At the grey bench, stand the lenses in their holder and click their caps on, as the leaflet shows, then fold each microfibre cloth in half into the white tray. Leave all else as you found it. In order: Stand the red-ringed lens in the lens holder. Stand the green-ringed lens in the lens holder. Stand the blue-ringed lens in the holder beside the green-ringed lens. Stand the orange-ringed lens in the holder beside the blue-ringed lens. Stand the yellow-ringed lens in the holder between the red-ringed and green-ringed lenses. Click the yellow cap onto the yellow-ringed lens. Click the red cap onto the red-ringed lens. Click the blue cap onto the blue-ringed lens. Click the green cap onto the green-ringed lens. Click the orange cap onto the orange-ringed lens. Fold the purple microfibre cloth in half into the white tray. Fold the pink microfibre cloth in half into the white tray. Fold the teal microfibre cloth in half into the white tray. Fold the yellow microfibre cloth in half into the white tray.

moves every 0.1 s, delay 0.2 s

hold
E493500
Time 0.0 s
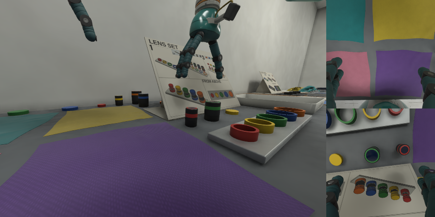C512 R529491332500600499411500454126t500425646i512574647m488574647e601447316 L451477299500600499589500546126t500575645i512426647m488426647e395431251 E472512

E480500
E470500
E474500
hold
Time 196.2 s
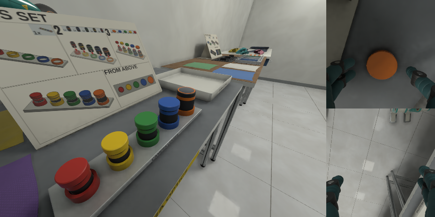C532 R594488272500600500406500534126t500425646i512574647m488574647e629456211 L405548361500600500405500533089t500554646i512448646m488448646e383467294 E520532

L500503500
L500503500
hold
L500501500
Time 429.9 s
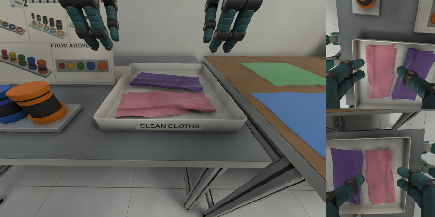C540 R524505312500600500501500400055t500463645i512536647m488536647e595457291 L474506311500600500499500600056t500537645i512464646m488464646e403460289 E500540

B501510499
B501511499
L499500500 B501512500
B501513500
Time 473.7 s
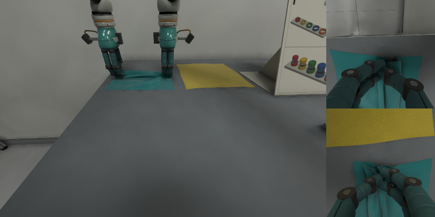C540 R503543356500600500498500400000t500495646i512506649m488500645e549475298 L456545354500600500503500600000t500503645i512500646m488500647e416478291 E500540

R500493500i500482491 L500493500
R500493499 L500493500
R500493499 L500493500t500502500i500496500m500496500
R500493499 L500493500
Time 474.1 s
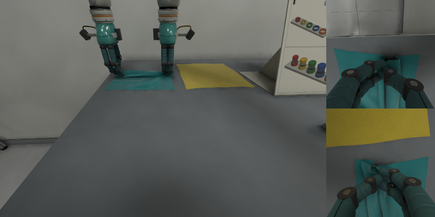C540 R503540356500600500498500400000t500496646i512506649m488500645e550474298 L456542354500600500503500600000t500503645i512500646m488500647e415476291 E500540

R500493499 L500493500
R500494500 L500494500t500498499i500501499m500501499
R500494500 L500495500
L500497500t500499500i500501500m500501500
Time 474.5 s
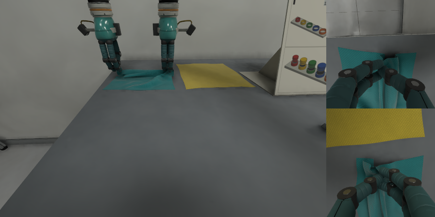C540 R503537356500600500498500400000t500496646i512506649m488500645e551473299 L456538354500600500503500600000t500504645i512497646m488497646e415474292 E500540

Lt500501500m500500499
L500500500i500500501m500499500
Li500499500
Li500500499m500500501
Lm500501500
Lt500499500
Lm500500499
hold
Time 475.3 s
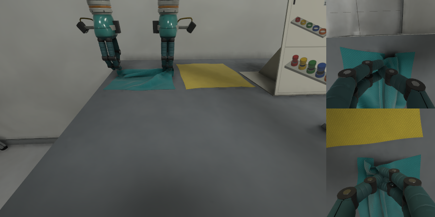C540 R503536356500600500498500400000t500496646i512506649m488500645e551472299 L456537354500600500503500600000t500503645i512496646m488497646e415474292 E500540

Lt500500499
hold
Li500501500
hold
R500500497 L500499497
R500500492 L500498492
R500500489 L500498490
R500500489 L500498489
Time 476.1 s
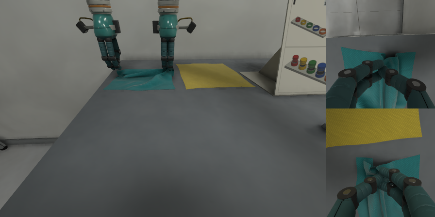C540 R503536354500600500498500400000t500496646i512506649m488500645e553472299 L456537353500600500503500600000t500504644i512497646m488497646e413474291 E500540

R500501491 L500498490
R500501492 L500499492
R500500495e505497500 L500499495
R500500498 Li500499500
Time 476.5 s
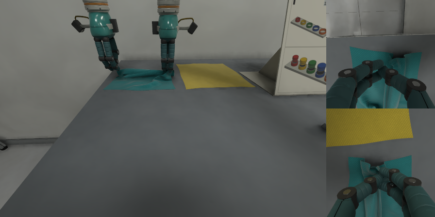C540 R503536350500600500498500400000t500496646i512506649m488500645e557473299 L456536349500600501503499600000t500504644i512497646m488497646e410474290 E500540

hold
L500501500
Lm500499500
Lt500501500
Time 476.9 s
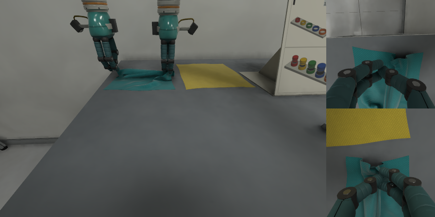C540 R503540348500600500496500400000t500496646i512506649m488500645e558476296 L456540348500600500505500600000t500504644i512496646m488497646e408477290 E500540

R500499496499500500500t500505497i500493496m500503500 L500499496499500500500t500510503i500491503m500490503
R500498492498500500500t500480502i500521501m500522504 L500499492498499500500t500531505i500472505m500472505
R500498490498500500500t500458502i500545499m500545504 L500499490497499500500t500544503i500451502m500451502
R500499490497500500500t500452501m500550502 L500499490497500500500t500541499i500460499m500460499
R500499490497499500500i500528498 L500498490497500500500t500528497i500473497m500472497
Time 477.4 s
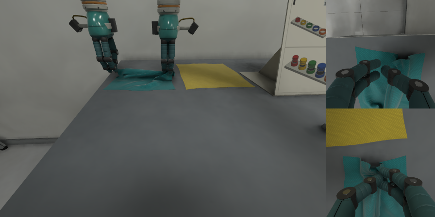C540 R503539345500600498496498400006t500488647i512513649m488510647e559476296 L456539345500600498504502600024t500522648i512481650m488481650e407477289 E500540

R500499489497499500500t500481497i500516497m500520497 L500498490497499500500i500486497m500487497
R500499489497500500500t500492498 L500499490497499500500i500493498
R500499490497500500500 L500500489
R500500490 L499500489498500501500
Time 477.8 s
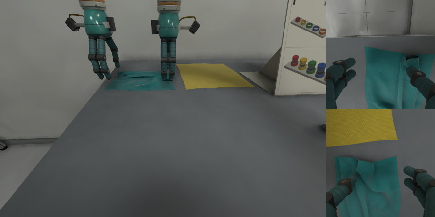C540 R503538341500600495497495400086t500447647i512550648m488552648e560476296 L456538341500600494503506600092t500556646i512447648m488447648e406477289 E500540

R500500489499500500500 L499500489
R501500489 L499500490499500500500t500499500i500501500
R501501489 L499501490m500501500
R500501489 L500502489
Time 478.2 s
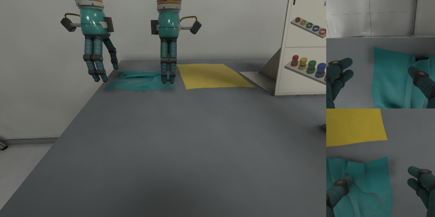C540 R504538336500600492497492400094t500444646i512555647m488555647e564477296 L456538336499600492503508600097t500557646i512444647m488444647e403477287 E500540

R500501489 L500502489
R500501489 L499501490
R500501489499500501500 L499502490
R500501489 L499502489
